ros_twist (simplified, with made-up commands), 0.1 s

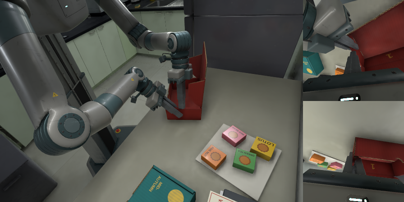R 496 -177 40, 63 -5 -77, 8 100 0, 8. L 511 -176 86, -3 -29 -96, 42 86 -28, 0. Base. Camera 524 -706 585, -19 74 -65, 98 10 -18

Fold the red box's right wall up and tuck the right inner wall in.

right_twist: {linear: {x: 0.000, y: -0.002, z: -0.008}, angular: {x: 0.00, y: 0.00, z: 0.00}}
right_gripper: {position: 0.008}
left_twist: {linear: {x: 0.000, y: -0.002, z: -0.049}, angular: {x: 0.00, y: 0.00, z: 0.00}}
left_gripper: {position: 0.001}
cmd_vel: {linear: {x: 0.000, y: 0.000}, angular: {z: 0.00}}
